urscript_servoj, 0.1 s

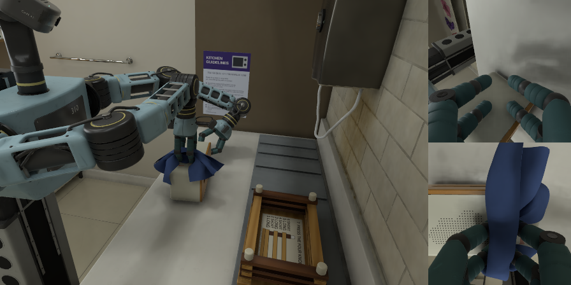R joints 99 -9 -86 73 -83 95 -9, 403 131 135, 0 -1 -100, 2 -100 1, 2, tips 19 -4 132, 19 14 132, -19 9 131, -19 -9 132. L joints 94 52 -115 60 -41 109 18, 425 327 57, -59 -50 -63, 73 0 -68, 18, tips 19 17 131, 19 -17 131, -19 -18 132, -19 17 131. Torso joints 695. Base. Camera 576 -615 563, -11 89 -45, 99 13 2
servoj([1.7271, -0.1531, -1.5032, 1.2798, -1.4421, 1.6586, -0.1508]) # right
rq_move(251) # right
set_thumb([0.019, -0.004, 0.132]) # right
set_index([0.019, 0.014, 0.132]) # right
set_middle([-0.019, 0.009, 0.131]) # right
set_ring([-0.019, -0.009, 0.132]) # right
servoj([1.6390, 0.9034, -2.0091, 1.0441, -0.7095, 1.8996, 0.3120]) # left
rq_move(214) # left
set_thumb([0.019, 0.017, 0.131]) # left
set_index([0.019, -0.017, 0.131]) # left
set_middle([-0.019, -0.018, 0.132]) # left
set_ring([-0.019, 0.017, 0.131]) # left
set_torso([0.695])
set_base([0.000, 0.000, 0.0000])

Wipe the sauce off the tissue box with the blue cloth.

servoj([1.7223, -0.1141, -1.5052, 1.3001, -1.4458, 1.6547, -0.1717]) # right
rq_move(255) # right
set_thumb([0.019, 0.019, 0.117]) # right
set_index([0.019, -0.022, 0.111]) # right
set_middle([-0.019, -0.022, 0.111]) # right
set_ring([-0.019, 0.023, 0.111]) # right
servoj([1.6390, 0.9014, -2.0088, 1.0431, -0.7086, 1.8998, 0.3136]) # left
set_middle([-0.019, -0.017, 0.132]) # left
set_base([0.000, 0.000, 0.0003])
